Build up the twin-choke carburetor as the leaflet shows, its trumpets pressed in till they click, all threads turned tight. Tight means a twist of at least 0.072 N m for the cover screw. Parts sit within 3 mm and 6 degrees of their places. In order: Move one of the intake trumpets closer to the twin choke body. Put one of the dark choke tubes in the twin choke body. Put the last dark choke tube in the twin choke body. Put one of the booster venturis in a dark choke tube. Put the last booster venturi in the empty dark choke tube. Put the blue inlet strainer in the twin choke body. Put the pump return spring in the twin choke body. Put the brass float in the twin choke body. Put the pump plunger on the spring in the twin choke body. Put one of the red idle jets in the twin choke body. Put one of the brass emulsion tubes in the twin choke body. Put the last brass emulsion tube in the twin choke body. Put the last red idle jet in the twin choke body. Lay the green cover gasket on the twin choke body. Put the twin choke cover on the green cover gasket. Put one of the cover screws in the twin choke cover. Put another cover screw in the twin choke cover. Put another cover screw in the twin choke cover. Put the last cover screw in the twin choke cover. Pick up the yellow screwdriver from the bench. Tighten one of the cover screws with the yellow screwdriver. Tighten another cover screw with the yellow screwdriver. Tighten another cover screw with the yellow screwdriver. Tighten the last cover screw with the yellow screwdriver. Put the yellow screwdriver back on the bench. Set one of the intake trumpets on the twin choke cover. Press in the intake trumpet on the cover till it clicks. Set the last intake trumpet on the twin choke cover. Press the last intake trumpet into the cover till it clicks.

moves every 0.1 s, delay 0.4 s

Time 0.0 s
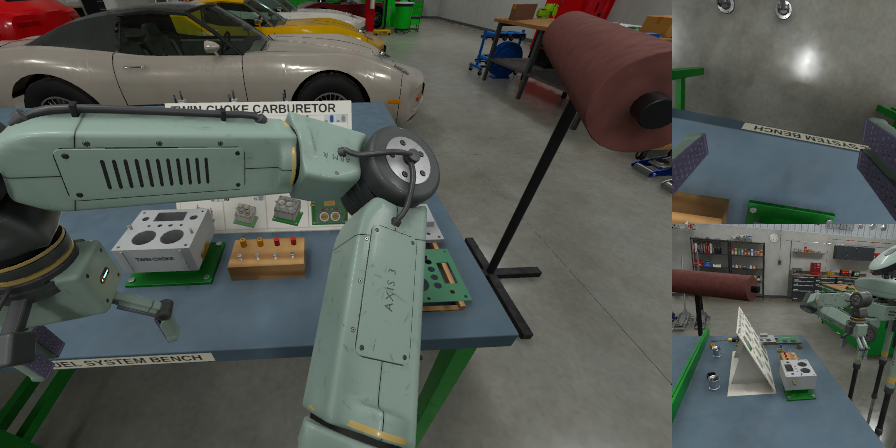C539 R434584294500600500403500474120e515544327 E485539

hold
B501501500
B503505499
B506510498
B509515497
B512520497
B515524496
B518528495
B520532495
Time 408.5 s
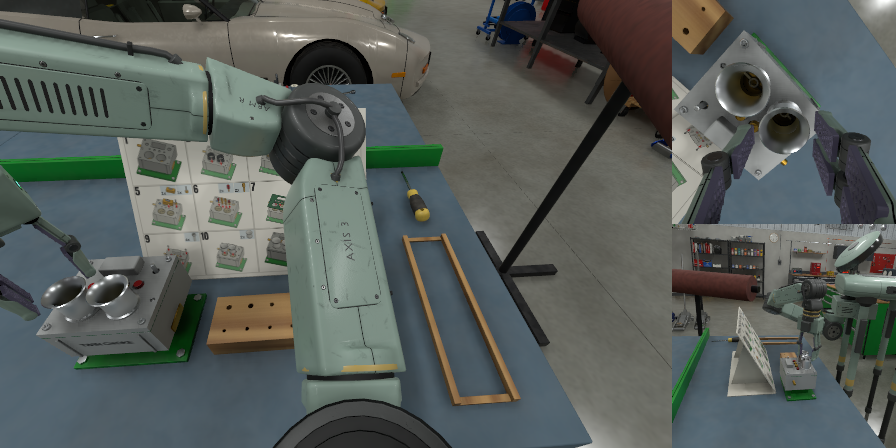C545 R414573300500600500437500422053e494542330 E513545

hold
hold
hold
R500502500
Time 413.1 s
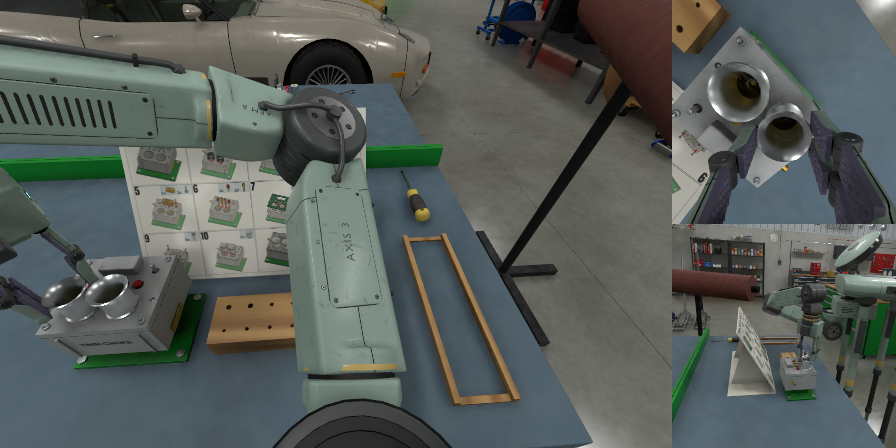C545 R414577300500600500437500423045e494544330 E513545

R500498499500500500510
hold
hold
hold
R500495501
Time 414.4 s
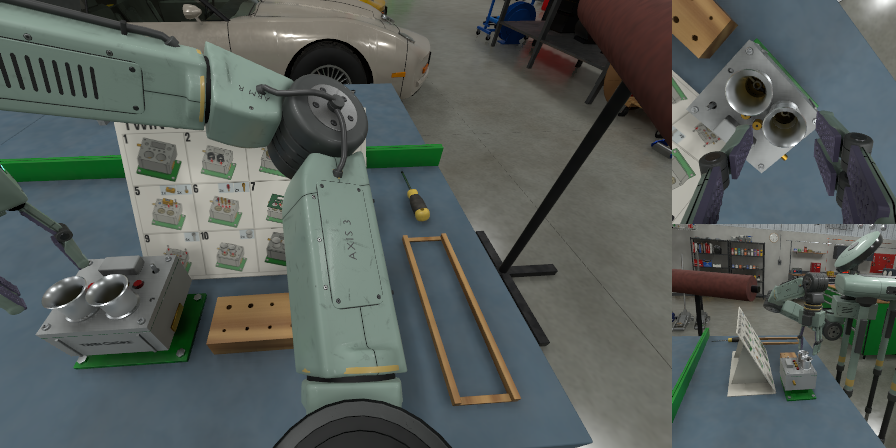C545 R416566299500600500437500423055e494540329 E513545

R519490489
R512494493
hold
hold
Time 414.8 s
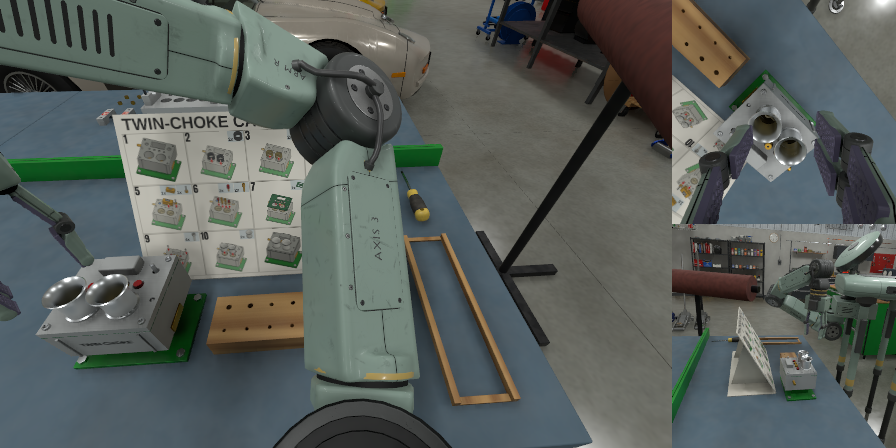C545 R430555290499600501437500423055e503534326 E513545

hold
hold
hold
hold
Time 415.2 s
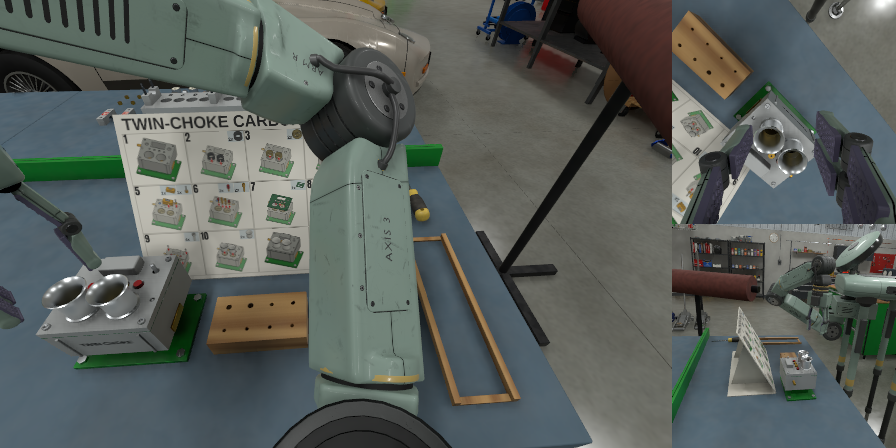C545 R433554289500600500437500423055e505533326 E513545

hold
hold
hold
hold
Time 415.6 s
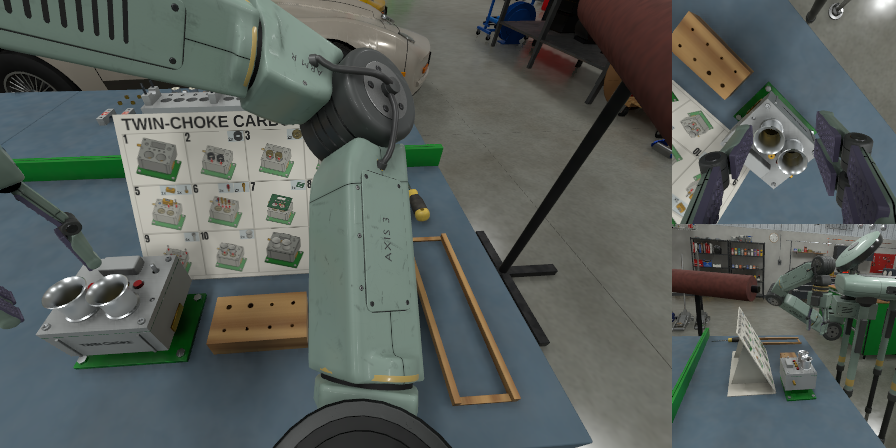C545 R433554289500600500437500423055e505533326 E513545

hold
hold
hold
hold
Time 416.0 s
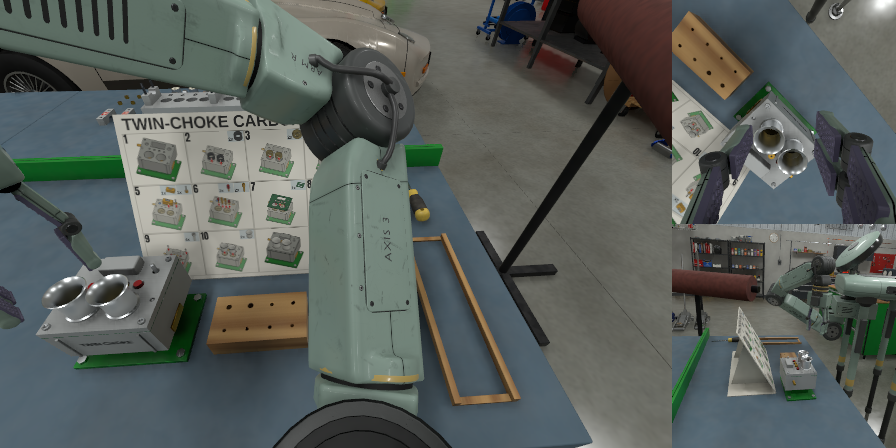C545 R433554289500600500437500423055e505533326 E513545

done
